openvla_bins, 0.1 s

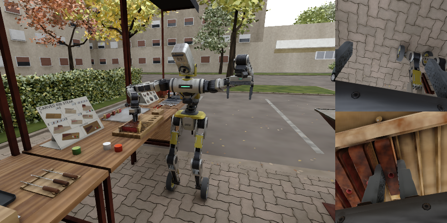R -257 85 1461, 1 97 26, 29 -25 92, 19. L 416 -85 1064, 1 97 26, -94 -8 34, 110. Base. Camera 518, -1 -97 -26

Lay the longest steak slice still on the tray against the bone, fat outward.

128 128 128 128 128 128 36 128 128 128 128 128 128 255 128 128 128
